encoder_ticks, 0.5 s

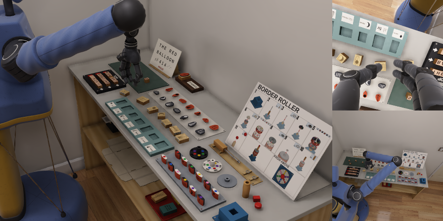R joints 125 36 -113 131 -72 22 68, 563 -140 124, -3 -1 -100, -40 91 0, 28, tips 0 -26 177, 15 24 178, -15 24 178. Torso joints 535. Base. Camera 147 -1937 1065, 27 81 -52, 95 -32 0
3473,2457,760,3537,1234,2294,2826,28,0,-26,177,15,24,178,-15,24,178,535,0,0,2048

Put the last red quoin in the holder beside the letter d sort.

3503,2594,695,3496,1171,2280,2860,28,0,-26,177,15,23,178,-15,24,178,534,0,0,2048
